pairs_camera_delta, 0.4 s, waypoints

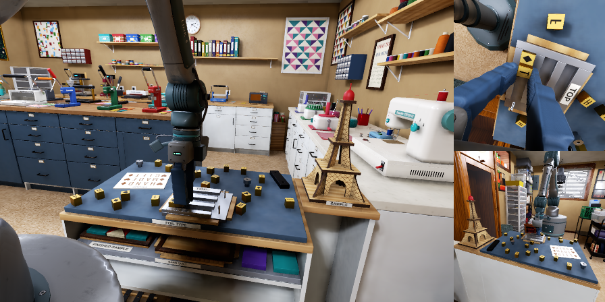R -103 116 585, -4 98 20, 16 -19 97, 21. Base. Camera 340, 3 -95 -30

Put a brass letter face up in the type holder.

position x=-3 y=+4 z=+1 rotation rx=+3.3 ry=+0.3 rz=-0.5 grip=-2 | base forward=+1 left=+1 turn_left=+0.0
